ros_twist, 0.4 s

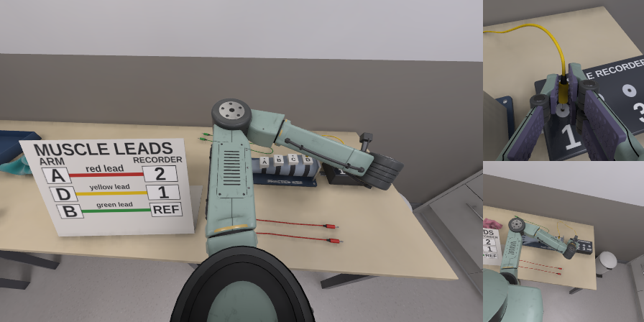R 669 -378 105, 78 -27 -56, -33 -94 0, 11. Base. Camera 236 1 531, 68 1 -73, 1 -100 0

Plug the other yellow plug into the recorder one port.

twist: {linear: {x: 0.000, y: -0.001, z: -0.007}, angular: {x: 0.00, y: 0.00, z: 0.00}}
gripper: {position: 0.000}
cmd_vel: {linear: {x: 0.000, y: 0.000}, angular: {z: 0.000}}
